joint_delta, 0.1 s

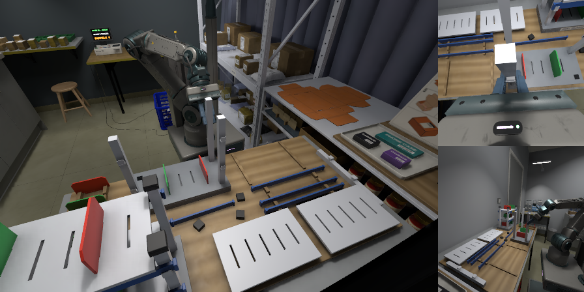R joints -38 -50 -20 144 -42 52 44, 320 -46 1044, 64 -8 -76, -12 -99 0, 20. Torso joints 392. Base. Camera 881 -272 1420, -70 33 -63, 44 90 -1

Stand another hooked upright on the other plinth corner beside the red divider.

R500500501500501501499480
